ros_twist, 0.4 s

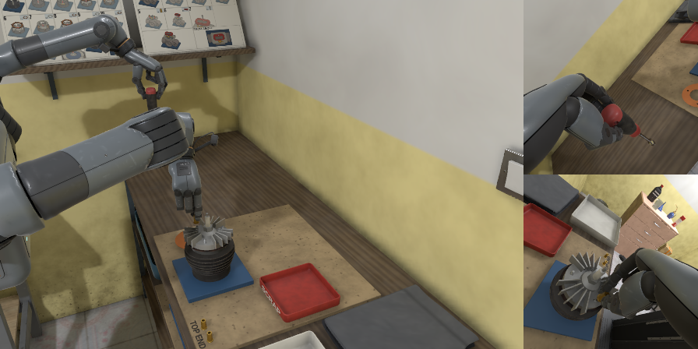R 484 53 187, -1 1 -100, -25 -97 -1, 0, tips 17 37 123, 24 57 124, 6 45 64, -13 42 57. L 499 447 398, 0 0 -100, -94 34 0, 20, tips 17 -28 123, 25 -68 125, 6 -61 123, -14 -43 57. Base. Camera 223 -862 738, 40 81 -43, 89 -45 -2

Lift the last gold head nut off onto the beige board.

right_twist: {linear: {x: -0.012, y: -0.041, z: 0.120}, angular: {x: -0.01, y: 0.00, z: -0.41}}
right_gripper: {position: 0.000}
right_thumb: {thumb_x: 0.000, thumb_y: 0.000, thumb_z: 0.000}
right_index: {index_x: 0.000, index_y: 0.000, index_z: 0.000}
right_middle: {middle_x: 0.000, middle_y: 0.000, middle_z: 0.000}
right_ring: {ring_x: 0.000, ring_y: 0.000, ring_z: 0.000}
left_twist: {linear: {x: 0.000, y: 0.000, z: 0.000}, angular: {x: 0.00, y: 0.00, z: 0.00}}
left_gripper: {position: 0.005}
left_thumb: {thumb_x: 0.000, thumb_y: 0.000, thumb_z: 0.000}
left_index: {index_x: 0.000, index_y: 0.000, index_z: 0.000}
left_middle: {middle_x: 0.000, middle_y: 0.000, middle_z: 0.000}
left_ring: {ring_x: 0.000, ring_y: 0.000, ring_z: 0.000}
cmd_vel: {linear: {x: 0.000, y: 0.000}, angular: {z: 0.000}}
